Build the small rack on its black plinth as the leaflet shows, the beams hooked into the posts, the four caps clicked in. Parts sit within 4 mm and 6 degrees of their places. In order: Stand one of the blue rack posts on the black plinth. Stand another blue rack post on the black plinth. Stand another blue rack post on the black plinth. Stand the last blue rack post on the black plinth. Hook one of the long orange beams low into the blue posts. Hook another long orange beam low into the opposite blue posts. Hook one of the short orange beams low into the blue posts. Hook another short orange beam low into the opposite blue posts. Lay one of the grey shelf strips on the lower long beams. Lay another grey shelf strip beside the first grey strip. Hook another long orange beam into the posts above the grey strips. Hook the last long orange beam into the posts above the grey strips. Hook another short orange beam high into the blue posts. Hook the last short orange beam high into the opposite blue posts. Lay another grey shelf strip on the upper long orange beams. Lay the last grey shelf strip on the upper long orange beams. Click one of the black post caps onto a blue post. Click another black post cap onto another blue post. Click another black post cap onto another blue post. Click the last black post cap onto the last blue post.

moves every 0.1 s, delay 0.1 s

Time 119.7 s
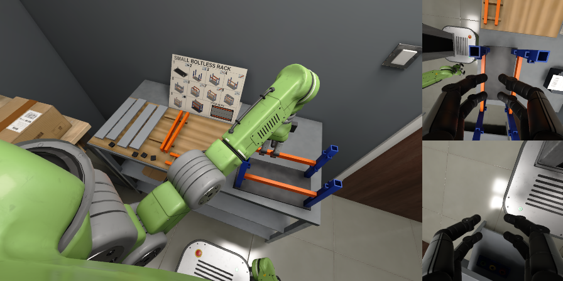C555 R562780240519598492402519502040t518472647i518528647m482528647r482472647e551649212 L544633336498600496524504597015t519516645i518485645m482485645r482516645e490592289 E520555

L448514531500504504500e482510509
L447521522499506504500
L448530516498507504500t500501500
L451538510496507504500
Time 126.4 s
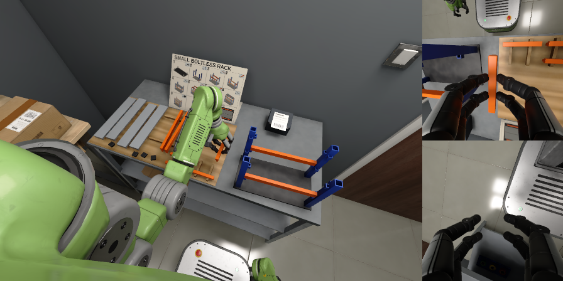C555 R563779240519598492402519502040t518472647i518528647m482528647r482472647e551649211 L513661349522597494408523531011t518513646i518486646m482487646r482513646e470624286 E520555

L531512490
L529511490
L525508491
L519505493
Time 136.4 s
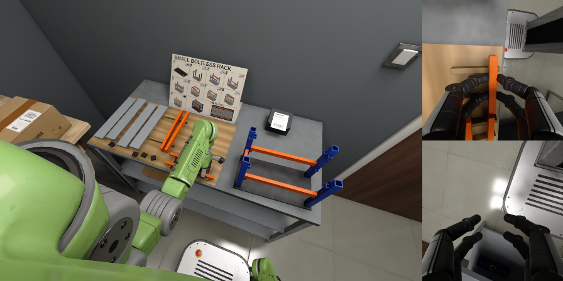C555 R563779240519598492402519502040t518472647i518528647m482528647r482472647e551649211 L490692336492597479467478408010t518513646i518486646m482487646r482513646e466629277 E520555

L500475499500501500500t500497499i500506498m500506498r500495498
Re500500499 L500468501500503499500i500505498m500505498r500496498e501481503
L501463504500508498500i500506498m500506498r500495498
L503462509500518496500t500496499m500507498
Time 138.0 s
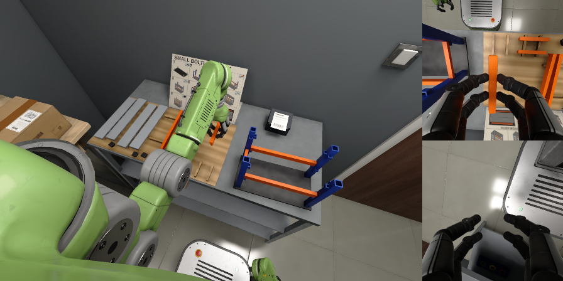C555 R563779240519598492402519502040t518472647i518528647m482528647r482472647e551649211 L507646362503600498411503545010t518513647i518486647m482487646r482513646e475602295 E520555

L512493511504523498500
L508495508503517498500
L506496505502512499500
L503497502502506499500i500506498m500505498r500495499
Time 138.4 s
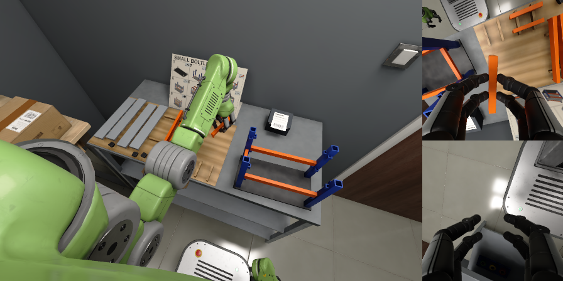C555 R563779240519598492402519502040t518472647i518528647m482528647r482472647e551649211 L511644367505600501427503568010t518513647i518486647m482487646r482513646e477600298 E520555

Lt500497499i500505498r500496499
hold
L499499499500500500500
hold
hold
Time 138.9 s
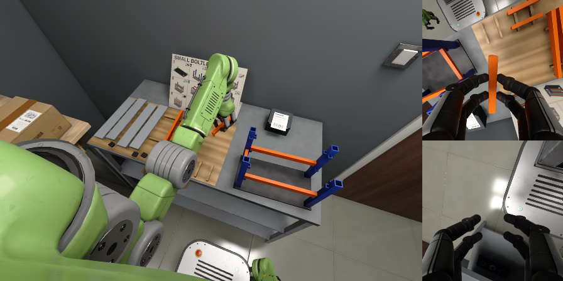C555 R563779240519598492402519502040t518472647i518528647m482528647r482472647e551649211 L511644367505600501428503569011t518513647i518486647m482487646r482514646e477600298 E520555

B500501499
B504508490
B511520473
B519533456
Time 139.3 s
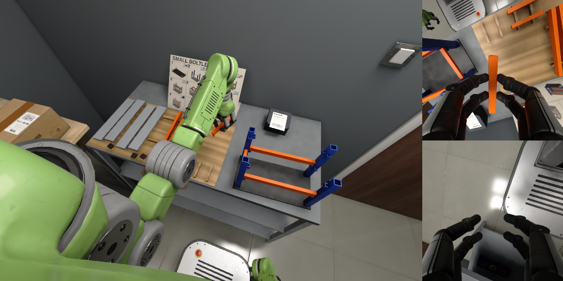C555 R561780241519598493402519502040t518472647i518528647m482528647r482472647e549649213 L511643368505600502428502569011t518513647i518486647m482487646r482514646e475600300 E520555

B524542445
B525545441
B524542444
B519533455
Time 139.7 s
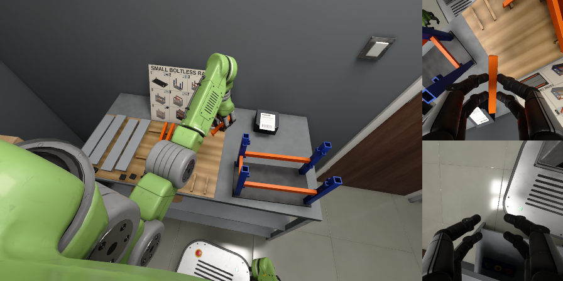C555 R564779239520598492402520502040t518472647i518528647m482528647r482472647e553649210 L512644367506600501428504569011t518513647i518486647m482487646r482514646e479600297 E520555

B512521471
hold
hold
hold
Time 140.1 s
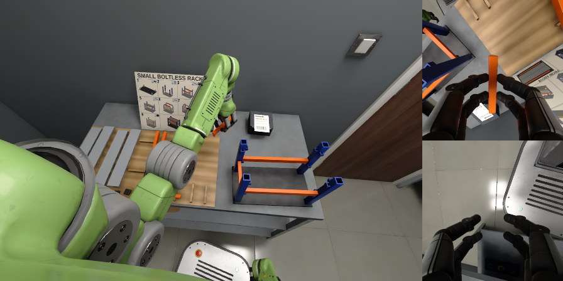C555 R563779239519598492402519502040t518472647i518528647m482528647r482472647e551649209 L512644366505600501428503569011t518513647i518486647m482487646r482514646e477600296 E520555

hold
hold
hold
hold
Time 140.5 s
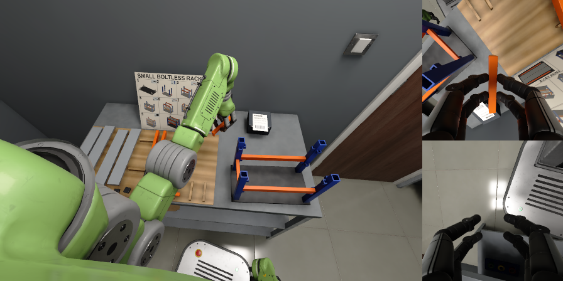C555 R563779240519598492402519502040t518472647i518528647m482528647r482472647e551649211 L511644367505600501428503569011t518513647i518486647m482487646r482514646e477600298 E520555

hold
hold
hold
L508498497501506500500
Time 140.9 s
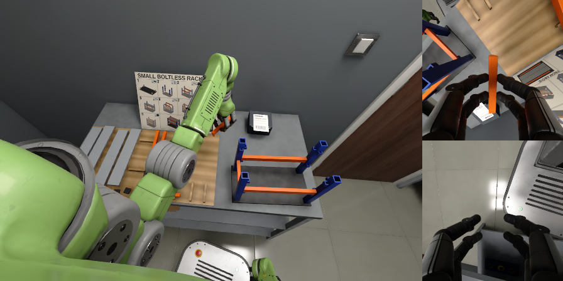C555 R563779240519598492402519502040t518472647i518528647m482528647r482472647e551649211 L511644367505600501428503569011t518513647i518486647m482487646r482514646e476600298 E520555

L517497497501514499500
L528495495502523499500
L538493492503531498500
L545492488504536498500
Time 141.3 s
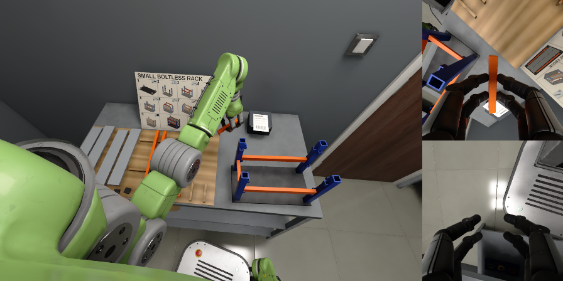C555 R563779240519598492402519502040t518472647i518528647m482528647r482472647e551649211 L523642365507600502454502589011t518513647i518486647m482487646r482514646e482598298 E520555

L548490486505538498500t500496498i500506497r500495498
L549490483505539498500i500507497m500506498r500494498
L549490481505540497500t500495498
L548491479505540497500
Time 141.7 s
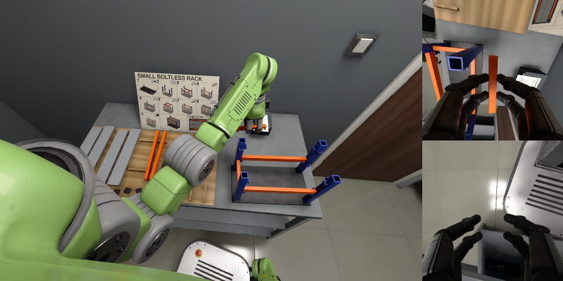C555 R563779240519598492402519502040t518472647i518528647m482528647r482472647e551649211 L545639358511599503512495599010t518513646i518486646m482487647r482513646e490594298 E520555

L548491476505539497500
L547490474505539497500
L546490471506539497500e522498494
L546490468506539497500e522500492
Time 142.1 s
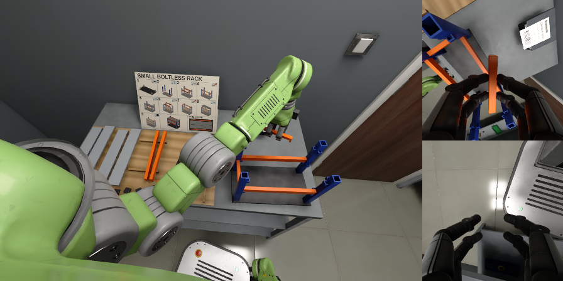C555 R563779240519598492402519502040t518472647i518528647m482528647r482472647e551649210 L566635347516599502566487574010t518513646i518486646m482486647r482513646e500591295 E520555

L545490466506540497500
L542490465506539496500e521496490
Re500498504 L539491465506536496500e520499490
L533494468506531497500
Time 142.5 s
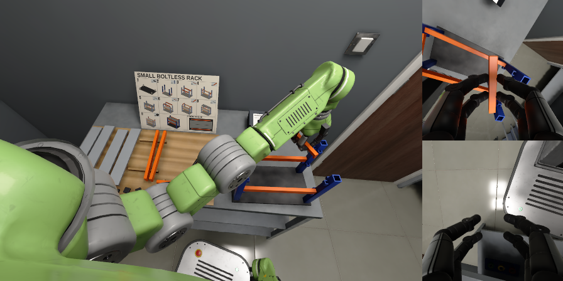C555 R562779240519598492402519502040t518472647i518528647m482528647r482472647e550649210 L585631332521598500595480524010t518513646i518486646m482486647r482513646e510589291 E520555

L527500473505526497500
L516518483503517498500
L506532492501507498500
L500541497500502499500
